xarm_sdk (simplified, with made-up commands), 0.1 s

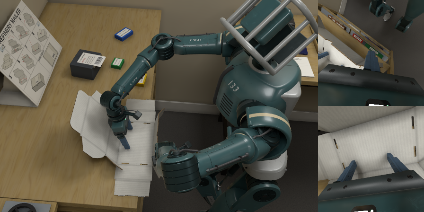R 470 -14 877, -28 -1 -96, -2 100 0, 90. L 318 119 896, 1 -41 -91, -31 87 -40, 0. Base. Camera 319 939 2050, 2 -70 -72, -100 -7 3
right.set_servo_cartesian([470.1, -14.1, 876.9, -180.0, -16.5, -179.0])
right.set_gripper_position(696)
left.set_servo_cartesian([318.0, 118.5, 895.8, -156.5, -6.8, -163.4])
left.set_gripper_position(0)
base.move(0.0, 0.0, 0.0)

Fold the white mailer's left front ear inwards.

right.set_servo_cartesian([469.2, -14.5, 865.1, -179.8, -16.4, -179.1])
right.set_gripper_position(698)
left.set_servo_cartesian([324.5, 130.1, 891.7, -154.9, -7.0, -163.6])
left.set_gripper_position(1)
base.move(0.0, -0.1, 0.0)
